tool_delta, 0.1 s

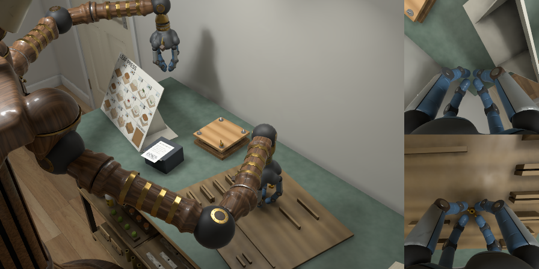R 153 1163 1148, -1 100 0, 30 0 95, 32, tips 0 -25 179, 23 0 179, 0 26 179, -24 0 179. L -203 954 1782, 0 100 0, -70 0 -71, 16, tips 0 18 179, 18 0 179, 0 -18 178, -18 0 179. Base. Camera 1193, -3 60 80, 100 5 0

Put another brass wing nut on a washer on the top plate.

R500500500500500500482t500506498i495500497m500493497r504500497 L500500500500500500501t500500500i500500500m500500500r500500500 B500500500
